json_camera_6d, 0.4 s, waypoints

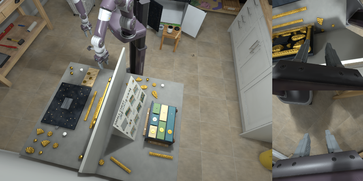R -491 -580 1578, -4 49 87, -72 59 -37, 43. L -236 -189 1119, -2 49 87, 58 -71 41, 44. Base. Camera 1255, 3 -49 -87
{"right": {"position": [-0.491, -0.580, 1.578], "rotation": [0.698, 0.636, -0.330, -0.716, 0.595, -0.367], "gripper": 0.043}, "left": {"position": [-0.236, -0.189, 1.119], "rotation": [-0.817, -0.511, 0.266, 0.576, -0.708, 0.409], "gripper": 0.044}, "base": [0.000, 0.000, 0.000]}

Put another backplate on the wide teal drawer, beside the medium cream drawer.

{"right": {"position": [-0.491, -0.580, 1.578], "rotation": [0.698, 0.636, -0.331, -0.716, 0.595, -0.366], "gripper": 0.043}, "left": {"position": [-0.352, -0.174, 1.219], "rotation": [-0.575, -0.720, 0.388, 0.818, -0.492, 0.298], "gripper": 0.044}, "base": [0.000, 0.000, 0.000]}
